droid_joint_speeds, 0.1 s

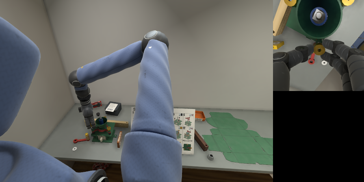R joints 114 1 -110 111 -64 15 -14, 580 190 157, 1 1 -100, -84 -54 -1, 14, tips 0 -20 176, 15 17 178, -15 16 178. Torso joints 685. Base. Camera 10 -239 798, 84 16 -51, 19 -98 -1

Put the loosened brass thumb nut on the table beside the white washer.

[0.06, 0.02, 0.07, 0.00, -0.05, 0.08, 0.00, 1.00, 0.000, 0.000, 0.000, 0.000, 0.000, 0.000, 0.000, 0.000, 0.000, 0.000, 0.000, 0.000, 0.00]
